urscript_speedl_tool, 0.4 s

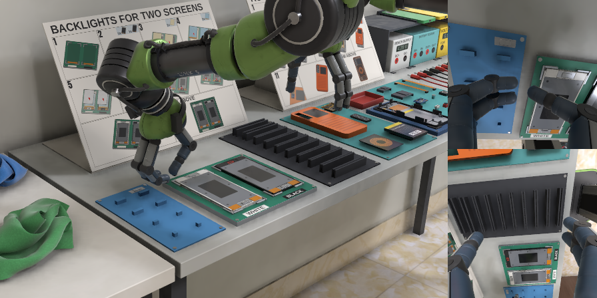R 193 427 1293, 0 100 0, 68 0 -73, 115, tips 0 -66 146, 12 65 147, -12 65 147. L -87 528 1100, 6 100 5, 69 -7 72, 12, tips 0 15 129, 12 -14 130, -12 -14 131. Base. Camera 1366, 1 39 92, 100 -3 0

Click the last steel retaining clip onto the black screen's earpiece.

speedl(in_tool([0.000, 0.001, 0.000, 0.00, 0.00, 0.00]), a=5) # right
rq_move(22) # right
set_thumb([0.000, 0.000, 0.000]) # right
set_index([0.000, 0.000, 0.000]) # right
set_middle([0.000, 0.000, 0.000]) # right
speedl(in_tool([0.101, -0.051, 0.034, -0.02, 0.00, 0.00]), a=5) # left
rq_move(230) # left
set_thumb([0.000, 0.000, 0.000]) # left
set_index([0.000, 0.000, 0.000]) # left
set_middle([0.000, 0.000, 0.000]) # left
set_base([0.000, 0.000, 0.000])
